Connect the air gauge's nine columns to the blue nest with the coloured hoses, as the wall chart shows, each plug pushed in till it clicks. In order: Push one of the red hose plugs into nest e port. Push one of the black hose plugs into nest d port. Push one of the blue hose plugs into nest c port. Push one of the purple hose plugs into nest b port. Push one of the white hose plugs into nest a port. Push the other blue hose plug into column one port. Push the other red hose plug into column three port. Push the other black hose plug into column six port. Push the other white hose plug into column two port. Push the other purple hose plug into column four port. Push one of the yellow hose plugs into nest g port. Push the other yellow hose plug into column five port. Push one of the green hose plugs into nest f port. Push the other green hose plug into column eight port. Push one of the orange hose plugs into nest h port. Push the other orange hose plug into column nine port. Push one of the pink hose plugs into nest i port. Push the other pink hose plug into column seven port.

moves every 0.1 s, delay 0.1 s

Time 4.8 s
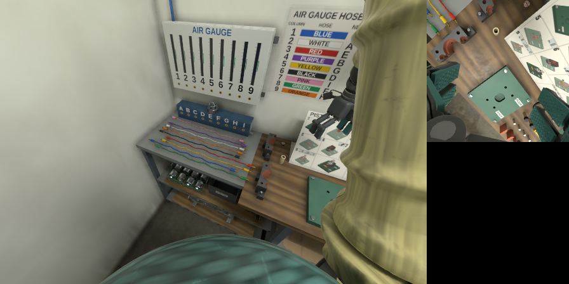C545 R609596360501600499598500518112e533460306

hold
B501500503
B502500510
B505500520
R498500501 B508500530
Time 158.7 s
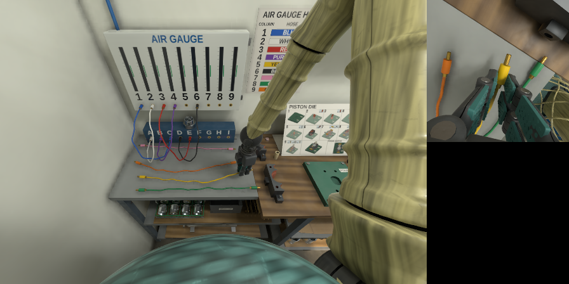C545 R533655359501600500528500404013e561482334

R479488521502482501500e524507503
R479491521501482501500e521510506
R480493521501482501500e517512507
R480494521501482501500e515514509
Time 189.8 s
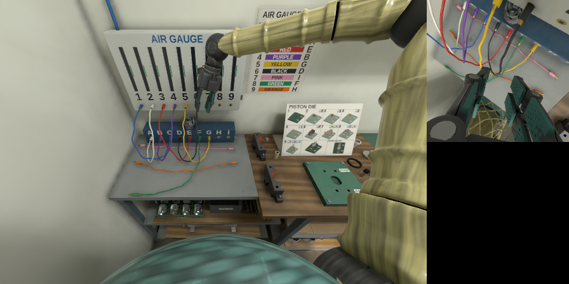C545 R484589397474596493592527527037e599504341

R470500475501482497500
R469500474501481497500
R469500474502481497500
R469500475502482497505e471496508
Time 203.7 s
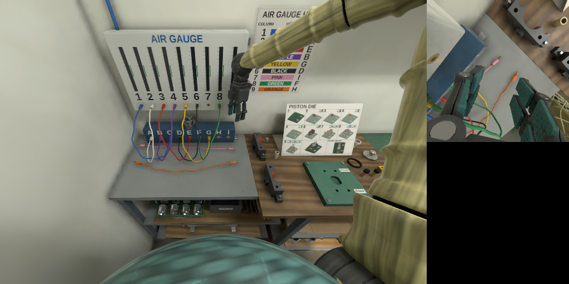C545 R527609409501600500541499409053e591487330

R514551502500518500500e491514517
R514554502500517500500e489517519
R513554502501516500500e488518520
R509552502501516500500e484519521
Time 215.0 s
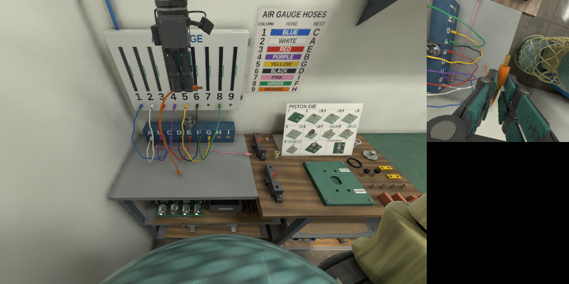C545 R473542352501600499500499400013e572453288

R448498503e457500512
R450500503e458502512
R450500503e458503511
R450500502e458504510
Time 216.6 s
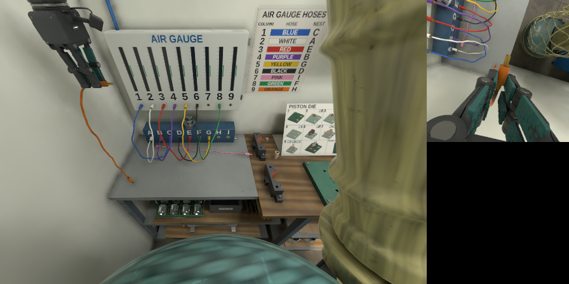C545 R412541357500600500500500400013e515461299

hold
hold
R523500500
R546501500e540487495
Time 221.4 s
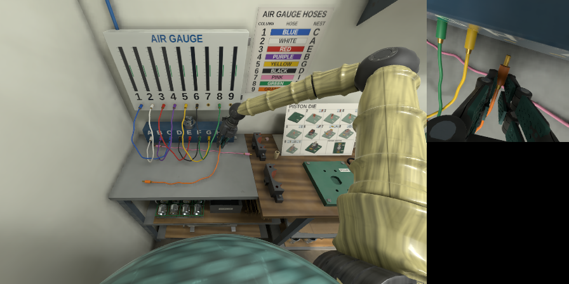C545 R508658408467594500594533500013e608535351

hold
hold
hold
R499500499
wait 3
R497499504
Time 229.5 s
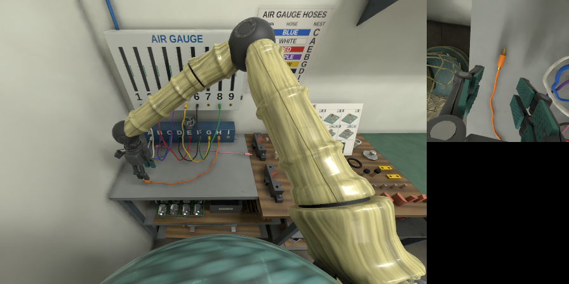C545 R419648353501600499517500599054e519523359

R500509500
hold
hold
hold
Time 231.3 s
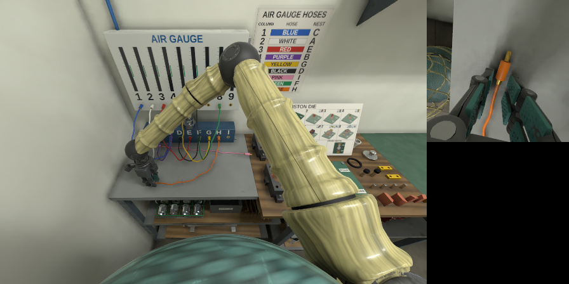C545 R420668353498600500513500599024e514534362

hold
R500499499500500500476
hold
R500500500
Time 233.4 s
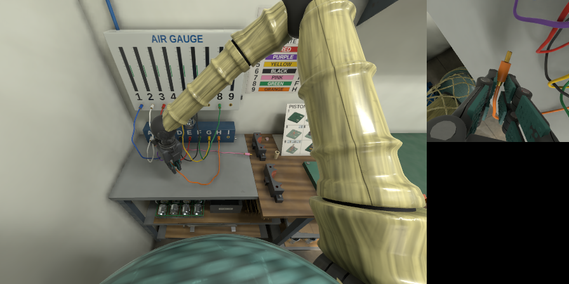C545 R455636353497600503576500565014e545501351

R546470503500515499500e549477479
R546469503500515499500
R547469503500515499500
R547469504500515500500e551482472
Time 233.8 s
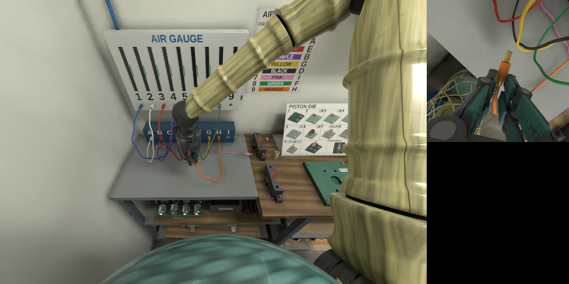C545 R475623354497600504589500546014e567490341

R547469506500515499500e552488472
R546470510500514499500e549491472
R544472517500513499500e546494473
R541474525500513499500e541498476
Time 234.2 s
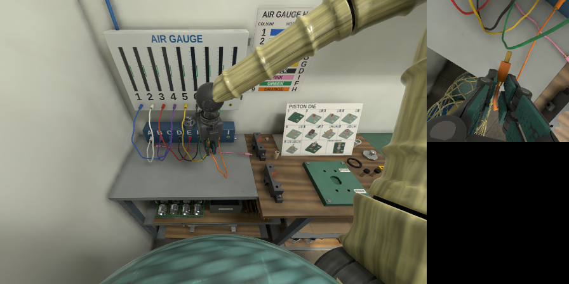C545 R495610357498600505596501526014e589484328

R537477534501512499500e533503483
R532481541501510499500e524505490
R526485548500508499500e515507498
R521488551500506499500e507509504
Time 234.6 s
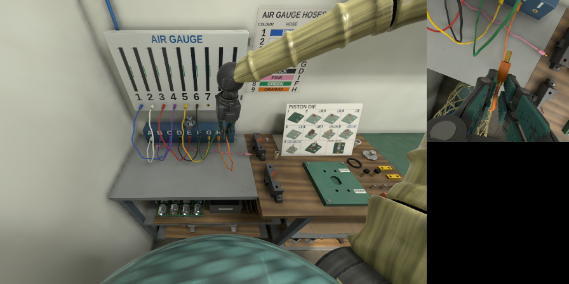C545 R511601372499600506600501510014e605486321

R518490553501505499500e502510508
R517493553501505499500e498510511
R514498551501504499500e495510515
R510505548e492512518
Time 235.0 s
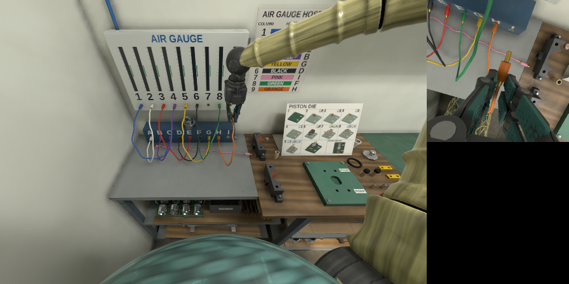C545 R519597394500600505600500502014e607490323

R505512542501501500500e489513519
R502516535501501500500e488513519
R500514525e490510515
R499510516e493507510
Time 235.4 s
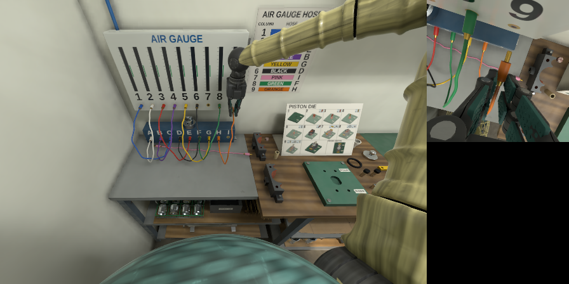C545 R522603410500600505600500500014e603496331

R499505508e496504505
R499502502e498501502
Re499500501
hold
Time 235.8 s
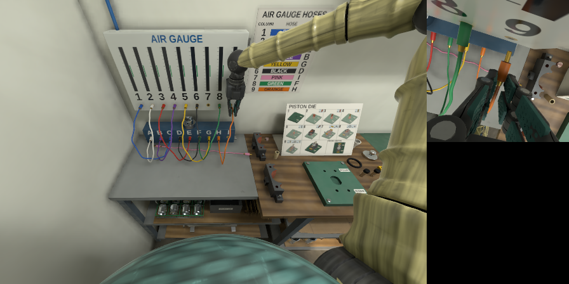C545 R522605413500600506600500500014e601498334

hold
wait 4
R497499503
R496498507499500500500
R497498508
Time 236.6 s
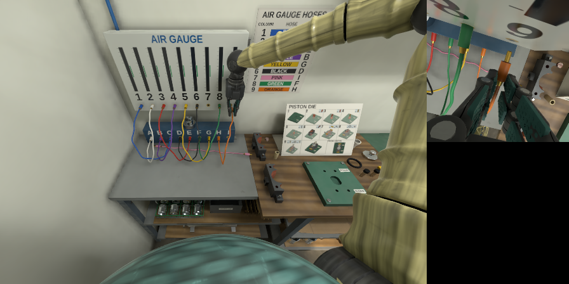C545 R521605414500600506600500500014e601498335

R498499507
R500501506
R500502506
R500502506
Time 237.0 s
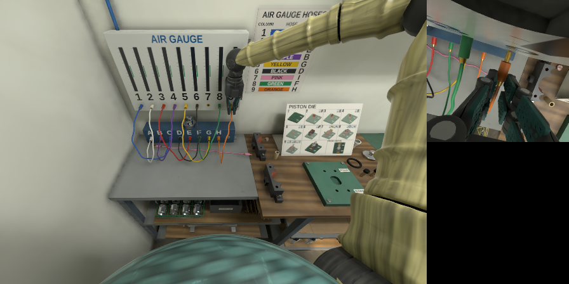C545 R521605417500600505600500500014e599499336

R499500505
R499500504
hold
R499500502
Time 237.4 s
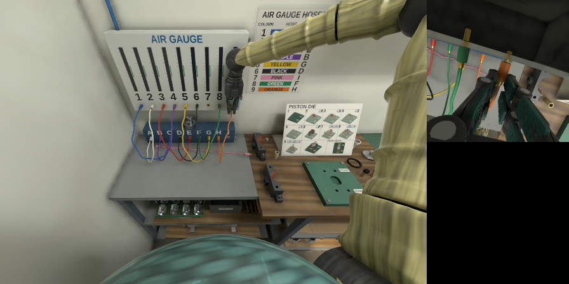C545 R521605419500600505600500500014e598499337

hold
R499500503
R499499506503500500500e501501500
R499499510506500500500
R499499512
R499498514
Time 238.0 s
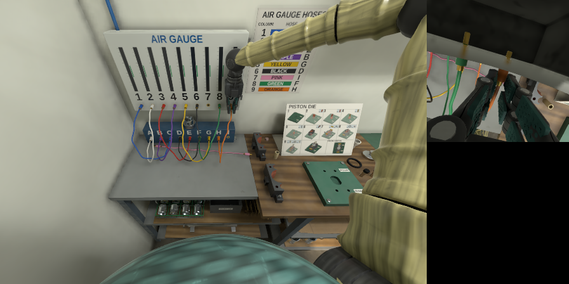C545 R521605420501600507600499499014e598499338

R499499513
R499500509
R499499504
R499499501
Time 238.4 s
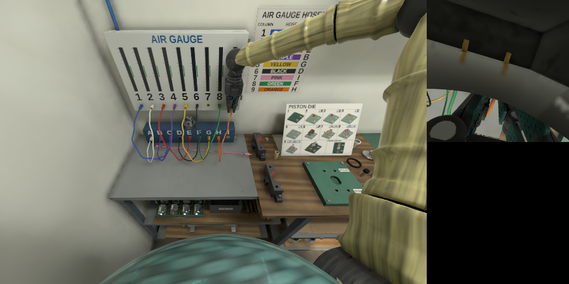C545 R521605423500599510600500499014e597499338

hold
hold
hold
R499500499
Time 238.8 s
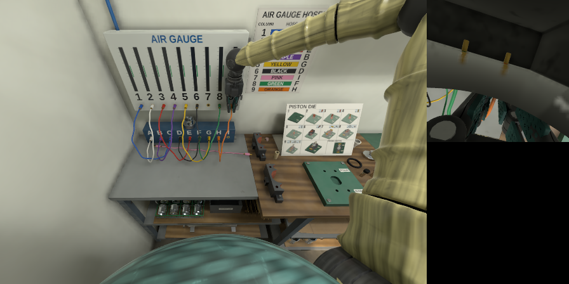C545 R521605422500600510600500499013e598499337

R499500498500499500514
R499499497
R499499498
hold
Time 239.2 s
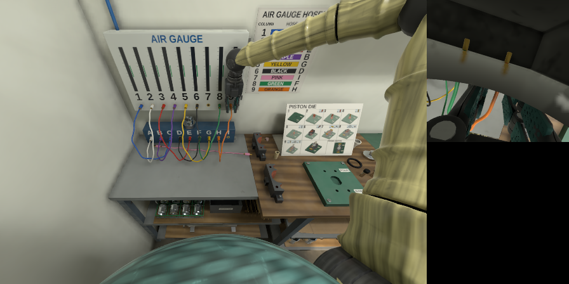C545 R521605421500600510600500500028e598499337

hold
hold
R503485489496502500500e507497494
R508472479493504500510e513492487
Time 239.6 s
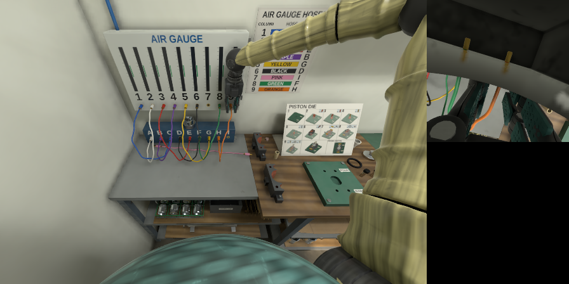C545 R521605421500600509600500500028e598499337

R519476477494510500500e518491482
R530492480496515500517e522494482
R535504484497517500500e524497482
R534508486498518500504e521498483
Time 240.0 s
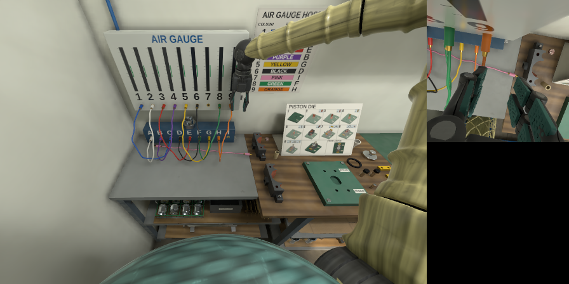C545 R530597412500600502599500483045e605496330

R529510487499518500500e517498486
R523511489499518500503e512498489
R518513491499518500500e507498493
R514514492499518500500e504498495
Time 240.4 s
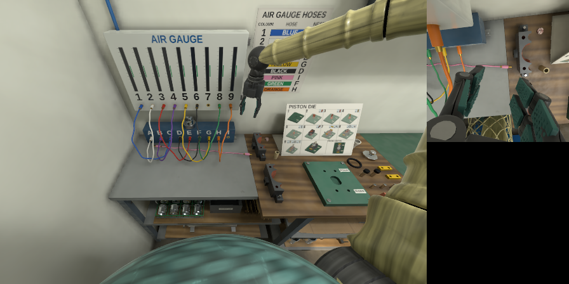C545 R542602407500600500591500458053e613495324

R512514493500518500500e501497496
R510515494500518499500e499497498
R507516494500518499500
R505516494500518500503
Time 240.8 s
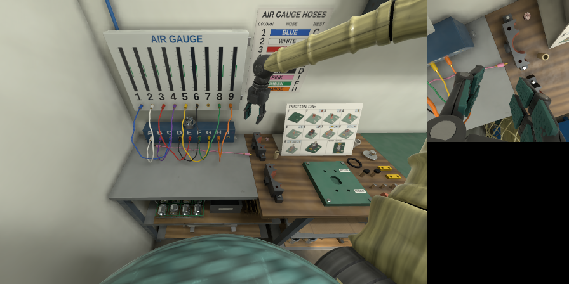C545 R547609404500600500576500435053e614494322

R505516495500518500500
R505516495500518500500e494498502
R503517495500518500500e494499503
R502517496500518500500e492498504
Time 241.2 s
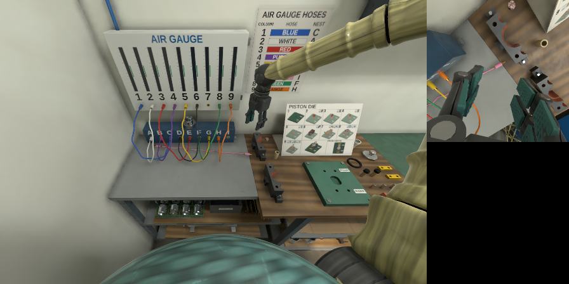C545 R549616402500600500556499417056e612492322

R502517496500518500500e490497505
R502518496500518500500e489497505
R501519495500518500500e488498506
R500519496500517500500e487498507
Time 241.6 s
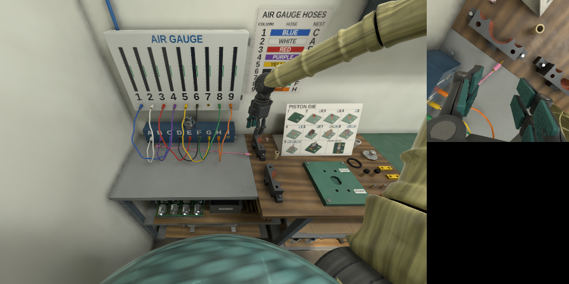C545 R550624400500600500531499405056e608491324

R499521497500517500500e485499509
R498524497500518500500e482501512
R495529498500518500500e478504516
R491534499500517500500e474507521
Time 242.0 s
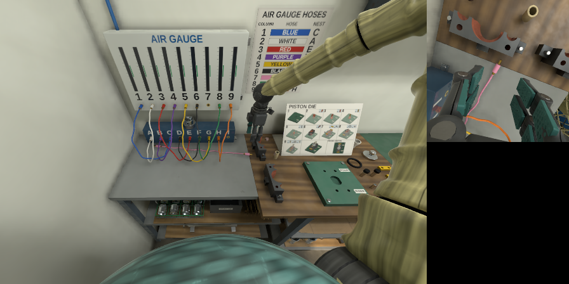C545 R550634399500600499505499400056e601491328

R486539502500515500500e470512526
R483540503501511500500e469515527
R486531503501507500500e475514521
R491518501500504500500e485509512
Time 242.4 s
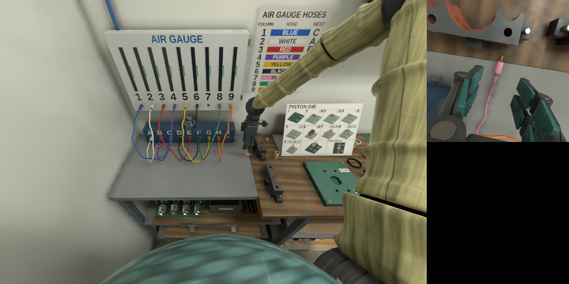C545 R544651399500600499485499401056e589496339

R496507500e494504505
R498502500e498501501
hold
hold
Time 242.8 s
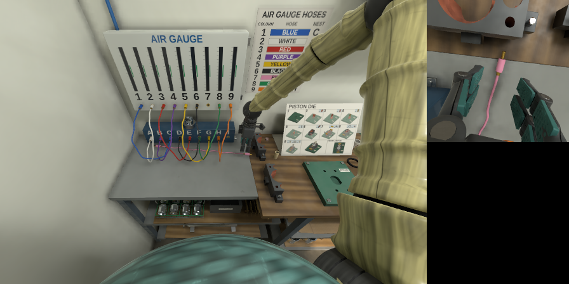C545 R542654400500600499483499402056e585498343

R499511499500499500482
R499522499500497500470e495513512
R500527500500497500500e495516513
R500524500501497500480e495515512
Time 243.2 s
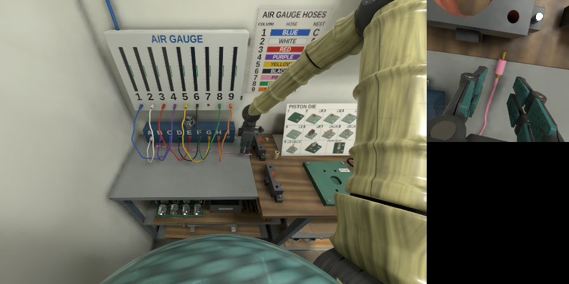C545 R542660400500600499485499401032e583501345

R500521499
R499516499
R499509499
hold
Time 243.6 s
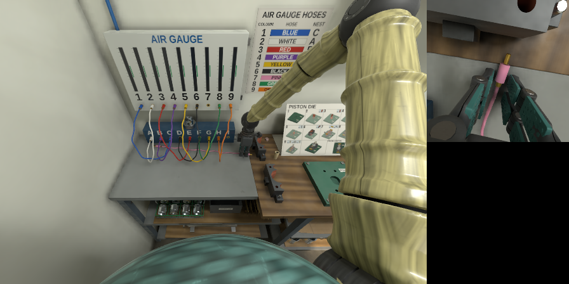C545 R542668400500600499487500401024e581507350

R500500500
R500499500500500500476
hold
hold
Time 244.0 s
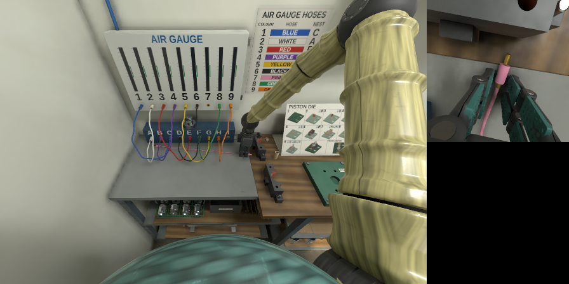C545 R542669400500600500487500401019e580508350

hold
hold
hold
R500483500
R501467500e513481483
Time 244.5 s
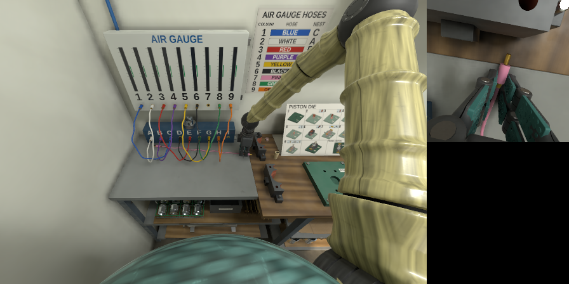C545 R542668399500600499487499401013e580507350

R506458499e521478478
R512460497e524479476
R516462490e524476473
R516465478499499500500e522474470
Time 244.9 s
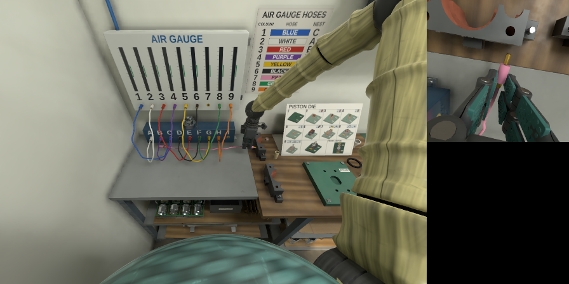C545 R546651399500600500487500401013e588498341

R506465467499498500500e514470467
R496465460499497499500e506469467
R490465458500497499500e503468466
R490465458e504470464
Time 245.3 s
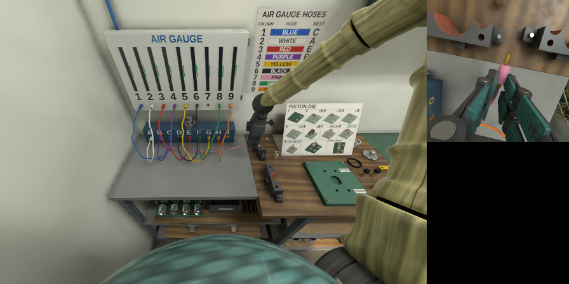C545 R547636385500600500490500400013e594486327

R491466458499498500500e505473463
R491466458499497500500e507475461
R491466457e508476460
R490466457499498500500e509479459
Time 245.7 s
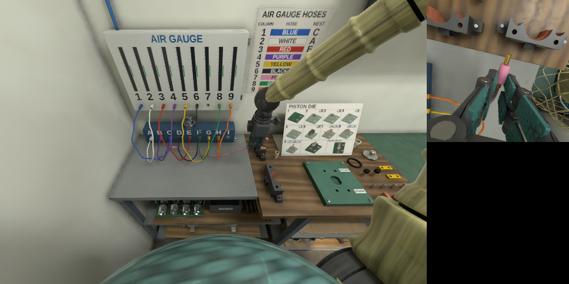C545 R543621367500600501494501400013e596473311

R490465458499497500500e510481458
R490465459e511484457
R487463462499498500500e511486457
R484463465e524498465
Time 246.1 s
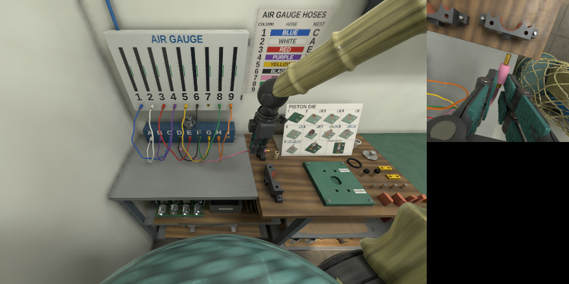C545 R539606349500600501497501400013e599464292

R484466473498498500500e545517484
R486471481e551529498
R487474485499499500500e543528504
R481468485e528520503
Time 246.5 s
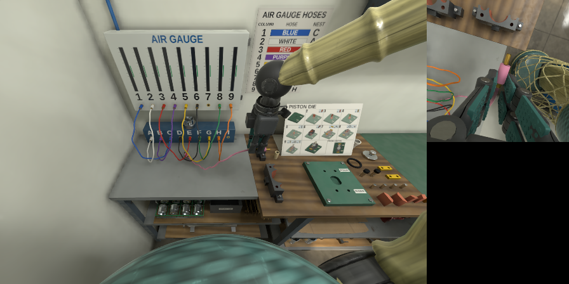C545 R532592339500600500499500400013e614468282

R473460484e513509501
R468456487499499500500e499499500
R467456493e488491499
R466457498e482487499
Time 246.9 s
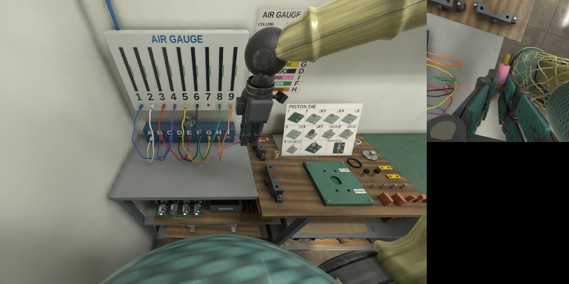C545 R521575334501600500500500400013e620472282

R465456500e478486500
R463457500e475484501
R462459502e471484502
R459465507e466484506
